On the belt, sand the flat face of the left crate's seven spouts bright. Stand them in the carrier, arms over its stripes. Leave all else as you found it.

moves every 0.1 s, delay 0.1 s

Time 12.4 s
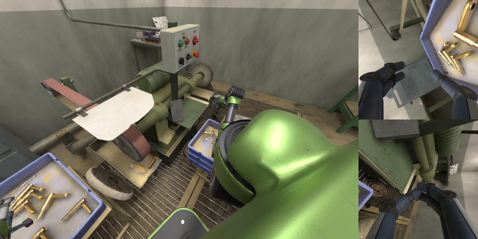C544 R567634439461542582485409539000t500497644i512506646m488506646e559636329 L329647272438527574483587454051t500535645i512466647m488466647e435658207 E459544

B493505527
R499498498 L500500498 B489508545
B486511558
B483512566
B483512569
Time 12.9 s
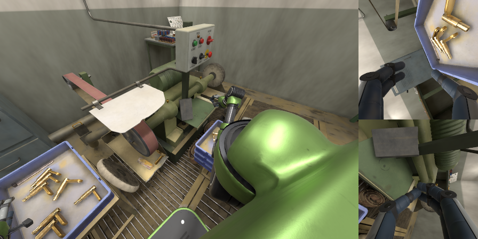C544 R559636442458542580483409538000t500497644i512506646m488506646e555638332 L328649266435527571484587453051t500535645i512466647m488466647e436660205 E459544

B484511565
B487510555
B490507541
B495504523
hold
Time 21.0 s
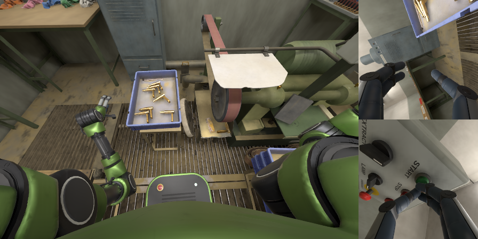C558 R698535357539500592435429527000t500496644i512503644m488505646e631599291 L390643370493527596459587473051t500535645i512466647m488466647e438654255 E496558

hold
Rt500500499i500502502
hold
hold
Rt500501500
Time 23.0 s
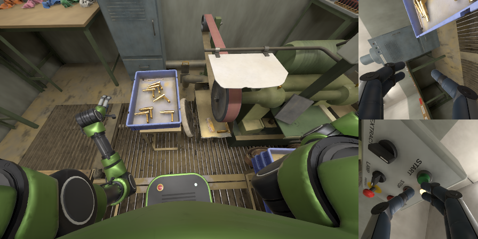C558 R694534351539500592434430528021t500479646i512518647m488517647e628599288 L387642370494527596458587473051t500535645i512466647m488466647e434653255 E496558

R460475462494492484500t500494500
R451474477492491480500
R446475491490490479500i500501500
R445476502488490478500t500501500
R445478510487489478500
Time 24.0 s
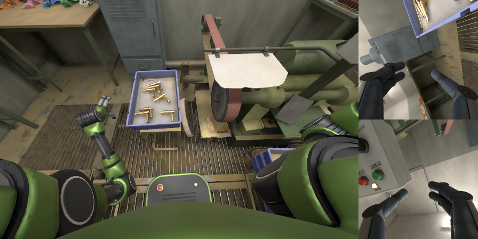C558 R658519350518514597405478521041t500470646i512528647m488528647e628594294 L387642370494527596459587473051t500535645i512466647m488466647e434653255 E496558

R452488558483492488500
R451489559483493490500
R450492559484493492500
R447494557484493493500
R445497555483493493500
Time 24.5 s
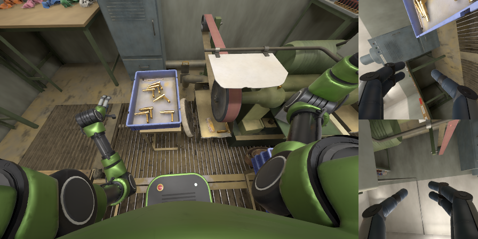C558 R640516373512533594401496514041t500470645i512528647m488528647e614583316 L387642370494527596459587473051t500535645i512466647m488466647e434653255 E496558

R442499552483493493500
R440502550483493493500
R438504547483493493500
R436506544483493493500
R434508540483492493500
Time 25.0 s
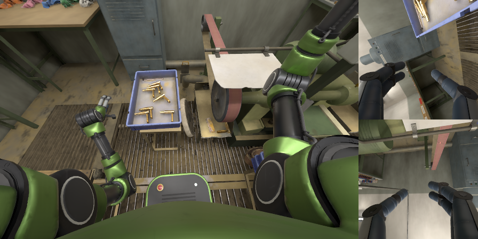C558 R618517393507553585400507504041t500470646i512528647m488528647e593574332 L387642370494527596459587473051t500535645i512466647m488466647e434653255 E496558

R432510537483492492500
R431512533483491492500
R430514530484491491500
R429517527484490491500
R429519524484490490500
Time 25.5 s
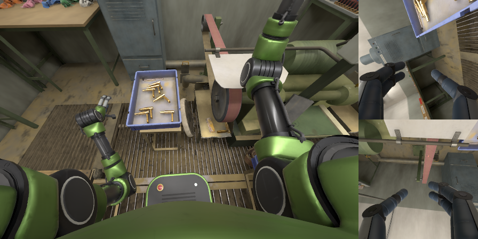C558 R592522406505570571402517490041t500470645i512528647m488528647e571568340 L387642370494527596459587473051t500535645i512466647m488466647e434653255 E496558

R429521522484489490500
R429523519484488489500
R429526517485488489500
R430529514485487489500
R431533513486487489500
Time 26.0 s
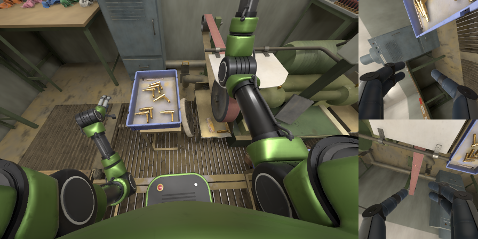C558 R565531414506583556408526471041t500470645i512528647m488528647e550567341 L387642370494527596459587473051t500535645i512466647m488466647e435653255 E496558

R432535511486486489500
R434539509487486489500
R436542507488485489500
R439546506488485489500
R442549505489484490500
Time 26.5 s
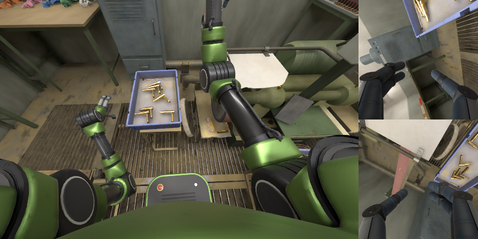C558 R540546418510591541420532450041t500470645i512528647m488528647e533570339 L387642370494527596459587473051t500535645i512466647m488466647e435653255 E496558

R444552504489484491500
R447555502490484492500
R449557500490484492500
R452559499490484493500
R454561497491484494500
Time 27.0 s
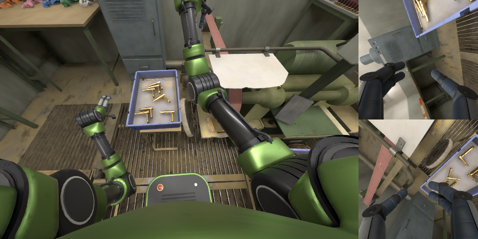C558 R518566420514594530437532430041t500470646i512528647m488528647e522579334 L387642370494527596459587473051t500535645i512466647m488466647e435653255 E496558

R457563496491485495500
R459565493491485495500
R462566492491485496500
R464567490492485497500
R467568488492486498500
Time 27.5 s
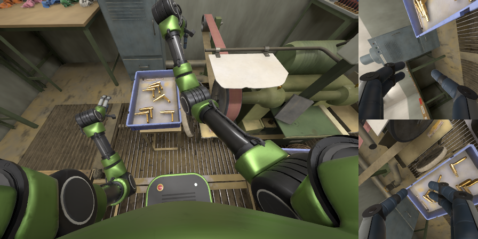C558 R502591418516596521455527415041t500470645i512528647m488528647e515591328 L387642370494527596459587473051t500535645i512466647m488466647e435653255 E496558

R469569486492486498500
R472569484492486499500
R474570482492487500500
R476570481492487501500
R478570479491488501500
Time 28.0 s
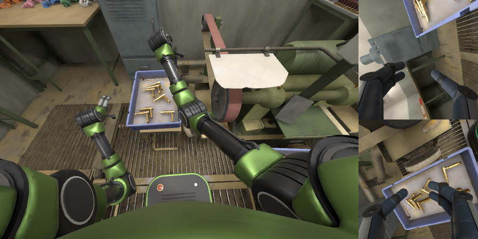C558 R490618413515598514472518406041t500470645i512528647m488528647e514604321 L387642370494527596459587473051t500535645i512466647m488466647e435653255 E496558

R480570477491488502500
R482570474492489502500
R485570473492490503500
R487570471492490504500
R489569470492491504500
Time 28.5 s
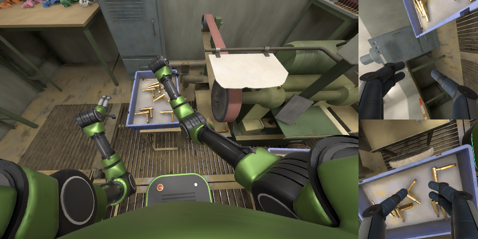C558 R483645404512599505486506401041t500470645i512528647m488528647e515616313 L387642370494527596459587473051t500535645i512466647m488466647e435653255 E496558

R490569469492492505500
R492569468492493505500
R495566472493494505500
R497559480
R499545488
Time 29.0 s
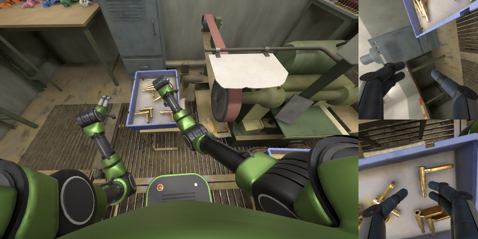C558 R479672392506600495496496400041t500470645i512528647m488528647e519627305 L387642370494527596459587473051t500535645i512466647m488466647e435653255 E496558

R500527494
hold
hold
hold
hold
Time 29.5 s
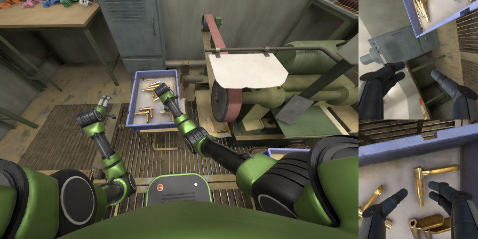C558 R478681390505600494497494400041t500470645i512528647m488528647e520630302 L387642370494527596459587473051t500535645i512466647m488466647e435653255 E496558

R501499500
hold
R502499500
R502499501
R502499501
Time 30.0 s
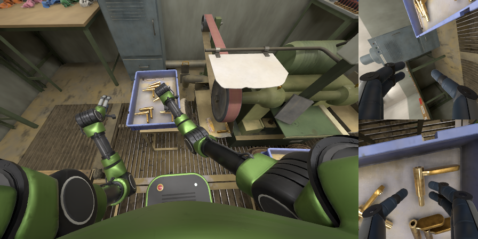C558 R479681390505600494497494400041t500470645i512528647m488528647e520630302 L387642370494527596459587473051t500535645i512466647m488466647e435653255 E496558

hold
hold
hold
R502502496
R503506492
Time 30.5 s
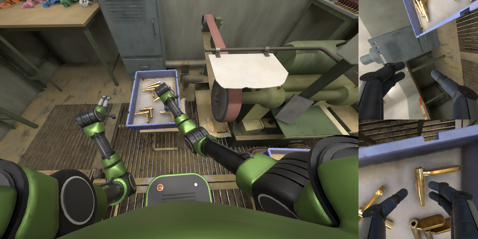C558 R479681391505600494497494400041t500470645i512528647m488528647e520630302 L387642370494527596459587473051t500535645i512466647m488466647e435653255 E496558

R503514492
R502520494
R501524497499499500500
R501524498
R501521499
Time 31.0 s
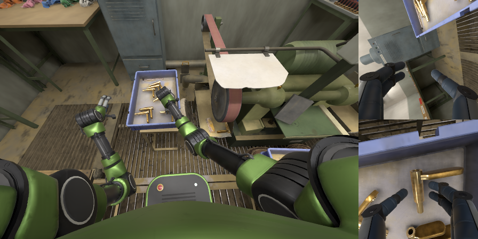C558 R479687389505600494498494400041t500470645i512528647m488528647e521631301 L387642370494527596459587473051t500535645i512466647m488466647e435653255 E496558

R501517499
R501512500
R500508500
hold
hold
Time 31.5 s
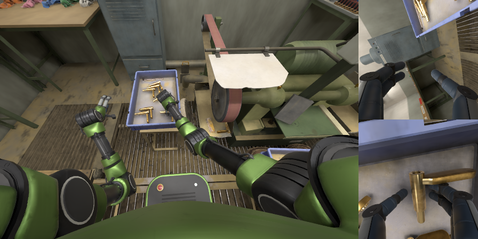C558 R479693389505600493498493400041t500470645i512528647m488528647e521631301 L387642370494527596459587473051t500535645i512466647m488466647e435653255 E496558

hold
hold
R501500499
Rt500502500i500498500m500497499
Rt500505500i500495500m500494499
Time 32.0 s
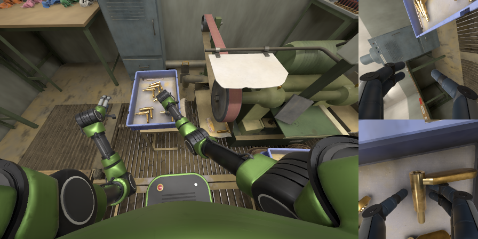C558 R479693389505600494498494400040t500470645i512528647m488528647e521631301 L387642370494527596459587473051t500535645i512466647m488466647e435653255 E496558

R501500498500501500500i500495500
Rt500505500i500495500m500495500
Rt500505500i500495500m500496500
Rt500505500i500495500m500496500
Rt500505500i500495500m500496500
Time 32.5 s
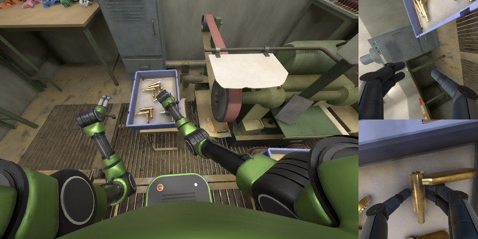C558 R479693389505600494497494400026t500478645i512521647m488521646e521631301 L387642370494527596459587473051t500535645i512466647m488466647e435653255 E496558

Rt500502500i500495500m500496500
Rt500504499i500497499m500497499
Rt500510496i500492497m500493497
Rt500517493i500488495m500488496
Ri500487495m500488496
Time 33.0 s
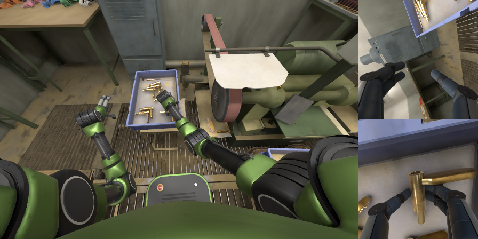C558 R479694389505600494497494400021t500480645i512518647m488519646e521631301 L387642370494527596459587473051t500535645i512466647m488466647e435653255 E496558

Rt500516494m500488496
hold
hold
hold
hold
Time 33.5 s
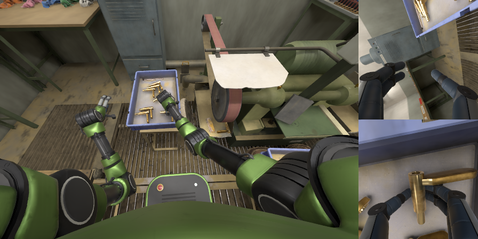C558 R479694388505600493497494400020t500481645i512518646m488518646e521631301 L387642370494527596459587473051t500535645i512466647m488466647e435653255 E496558

hold
hold
hold
hold
hold
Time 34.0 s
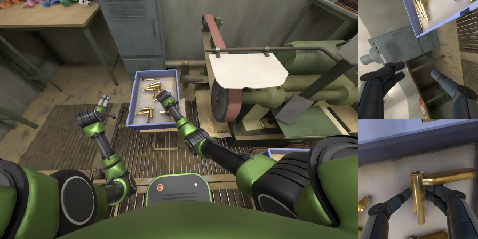C558 R479694388505600493497494400020t500481645i512518646m488518646e521631301 L387642370494527596459587473051t500535645i512466647m488466647e435653255 E496558

hold
hold
hold
hold
hold
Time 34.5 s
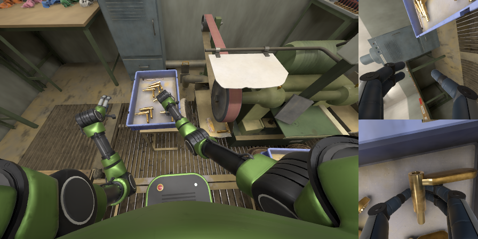C558 R479694388505600493497494400020t500481645i512518646m488518646e521631301 L387642370494527596459587473051t500535645i512466647m488466647e435653255 E496558

hold
hold
hold
hold
hold
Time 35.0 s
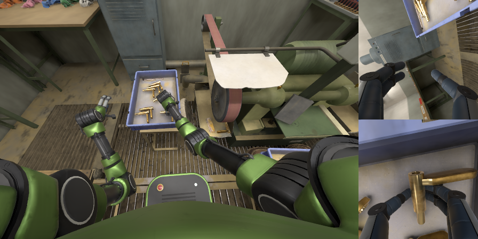C558 R479694388505600493497494400020t500481645i512518646m488518646e521631301 L387642370494527596459587473051t500535645i512466647m488466647e435653255 E496558

hold
hold
hold
R501494499 L505499498501502501500
R501487499 L509499496501503502500
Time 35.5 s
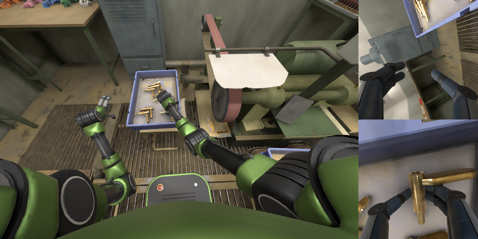C558 R479694388505600493497494400020t500481645i512518646m488518646e521631301 L387642370494527596459587473051t500535645i512466647m488466647e435653255 E496558

R500475499501500500500t500514495 L516500494502506503500
R500464500501501501500 L520499493503507504500
R502458498501506504500 L523500492504509505500
R506455497500512508500t500513495m500489496 L524500492504509505500
R509461495500518511500 L524500492504509505500
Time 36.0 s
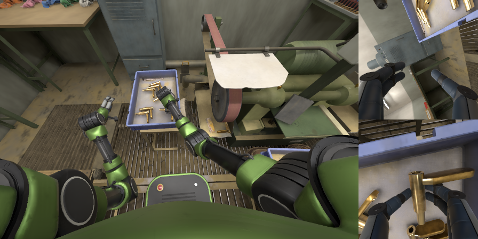C558 R479684388503600494495495400020t500481644i512518647m488519646e521632300 L393643368501524597453586479051t500535645i512466647m488466647e437654251 E496558

R510467494499521513500t500513496i500488496 L525499492504509505500
R510475493499523513500 L525500492503509505500
R510478493499523514500 L525499492503509505500
R510481492499523514500 L526499492503509505500
R510483491499523514500 L526499492504509504500
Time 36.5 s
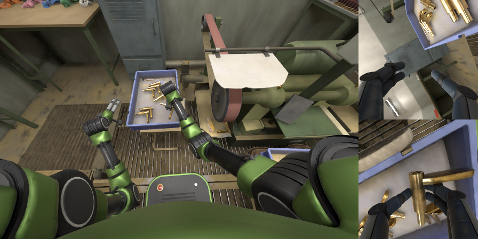C558 R483673386484599496468491406021t500481645i512518647m488519646e525635298 L403643365511520597445583489051t500535645i512466647m488466647e441655244 E496558

R510484491499523514500 L526499492504510504500
R511485491499523514500 L526499492504510504500
R511485491499523514500 L525499492504510505500
R511486490499523514500 L526499492504509505500
R511486490499523514500 L525499492504509505500
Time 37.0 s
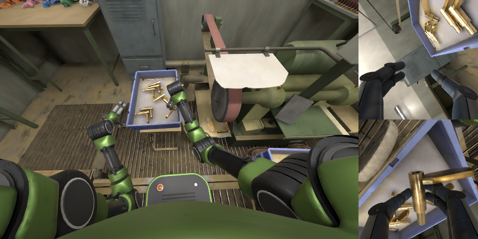C558 R486668383466594503444482419021t500481645i512518647m488519646e530639294 L413643363522516596440580500051t500535645i512466647m488466647e444655238 E496558

R512488490499523514500 L526499492504509505500
R512488490499522514500 L526499492503509505500
R512489489498522515500 L526499492503509505500
R512489488498523515500 L525498492504509505500
R513491487498523515500 L526498492504509504500
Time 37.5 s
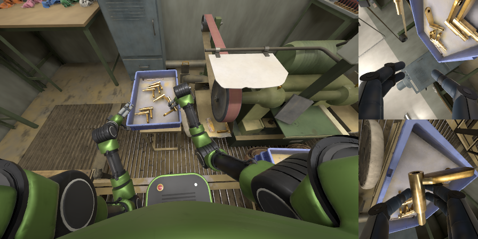C558 R489663380451586515427469439021t500481645i512518647m488519646e535643289 L423643360532514594435576511051t500535645i512466647m488466647e446654232 E496558

R513491487498523514500 L526498492504510504500
R514492487497523514500 L525498492504510504500
R515493486497523514500 L525499492504509505500
R515495485497523514500 L525499492504509505500
R515496484497522514500 L526499492504509505500
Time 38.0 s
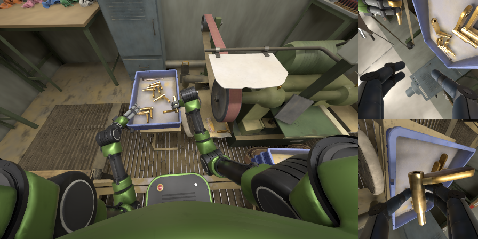C558 R494661375443577529419453465021t500481645i512518647m488519646e540647282 L432642357543512590433571523051t500535645i512466647m488466647e448654228 E496558

R515497483496522514500 L526498492504509505500
R516498483496523513500 L526498492504509504500
R516499482495523513500 L525498492504509504500
R516501480495523513500 L525499491504509504500
R516502479495523514500 L525499492504509505500
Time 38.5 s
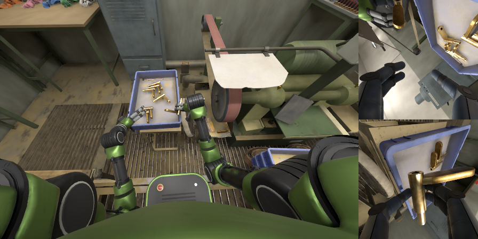C558 R500660370441568544422438492021t500481645i512518647m488519646e544651273 L442642354552510585432565534051t500535645i512466647m488466647e448653223 E496558

R516504479495523513500 L525499492504509505500
R517504479494523513500 L525499492504510505500
R517505478494523513500 L525500491504510505500
R517506477493522513500 L524500491504509505500
R516506478494521511500 L522500492504508504500
